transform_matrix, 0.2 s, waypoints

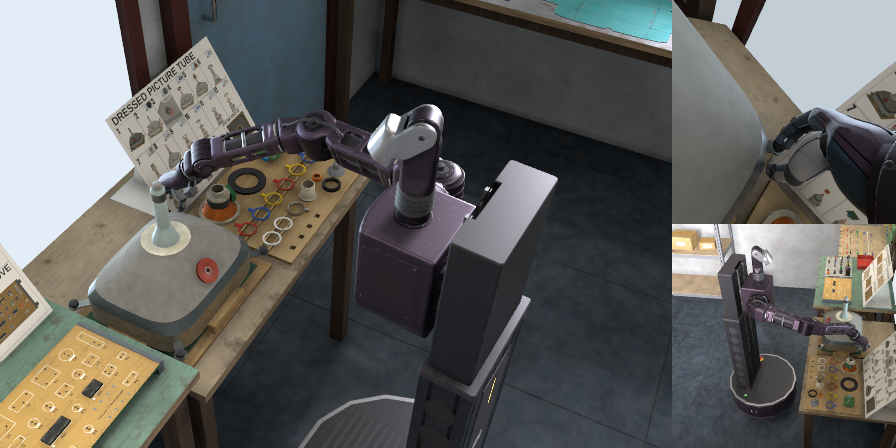R 687 -59 782, 1 0 -100, 97 26 1, 28, tips 13 19 104, 20 60 105, 5 59 105, -8 34 55, -18 33 50. Base. Camera -325 915 2067, 36 -62 -70, -85 -53 3
matrix: -0.260 0.966 0.005 0.687 0.966 0.260 0.000 -0.059 -0.001 0.005 -1.000 0.782; gripper: 0.028; thumb: 0.013 0.019 0.104; index: 0.020 0.060 0.105; middle: 0.005 0.059 0.105; ring: -0.008 0.034 0.055; little: -0.018 0.033 0.050
base: 0.000 0.000 0.000

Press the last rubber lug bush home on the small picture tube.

matrix: -0.261 0.965 0.000 0.685 0.965 0.261 -0.002 -0.058 -0.002 -0.001 -1.000 0.770; gripper: 0.029; index: 0.020 0.061 0.105; middle: 0.005 0.060 0.105
